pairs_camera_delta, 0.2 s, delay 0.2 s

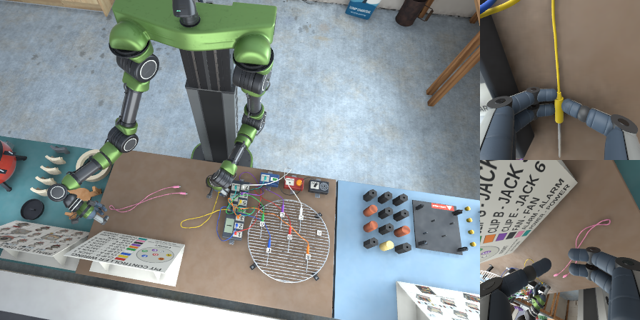R -614 253 1406, 41 35 84, -62 -57 53, 22, tips 0 -20 129, 12 19 131, -12 19 131. L -107 169 1614, 15 48 87, -89 -32 33, 6, tips 0 11 126, 12 -12 131, -12 -13 131. Base. Camera 2389, 0 -41 -91

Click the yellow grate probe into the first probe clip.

R: position x=+0 y=+1 z=+0 grip=+1 thumb thumb_x=+0 thumb_y=+0 thumb_z=+0 index index_x=+0 index_y=+0 index_z=+0 middle middle_x=+0 middle_y=+0 middle_z=+0 | L: position x=+2 y=+2 z=+7 rotation rx=+0.2 ry=+0.3 rz=-0.2 grip=-6 thumb thumb_x=+0 thumb_y=-8 thumb_z=-4 index index_x=+0 index_y=+9 index_z=-6 middle middle_x=+0 middle_y=+10 middle_z=-6 | base forward=+0 left=+0 turn_left=+0.0
